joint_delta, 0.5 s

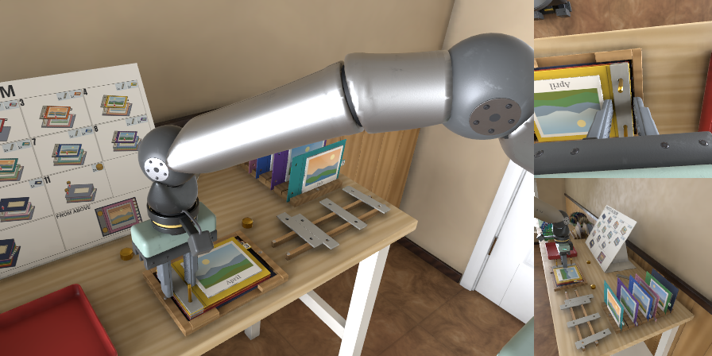R joints -56 54 -18 67 16 62 37, 498 472 33, 0 0 -100, 0 100 0, 28. Torso joints 450. Camera 51 685 536, 65 -54 -53, -61 -79 6

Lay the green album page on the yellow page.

R520449503504481533449500
